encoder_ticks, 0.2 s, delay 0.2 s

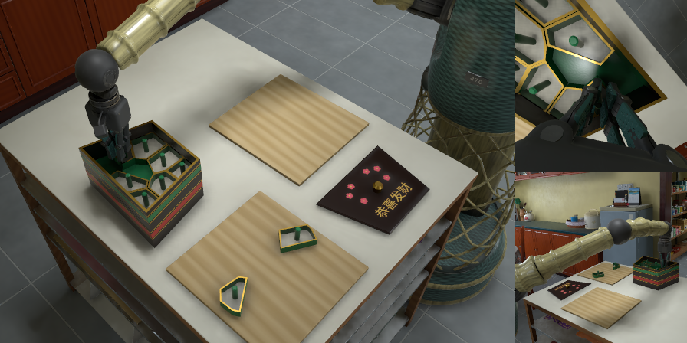R joints 118 41 36 53 -52 -78 -20, 913 -593 129, -1 0 -100, 31 -95 0, 11. Torso joints 567. Base. Camera 1444 212 1049, -54 -40 -74, -60 80 0
3392,2514,2460,2655,1453,1157,1820,11,567,0,0,2048

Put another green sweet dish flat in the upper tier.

3393,2515,2460,2655,1453,1157,1820,26,567,0,0,2048
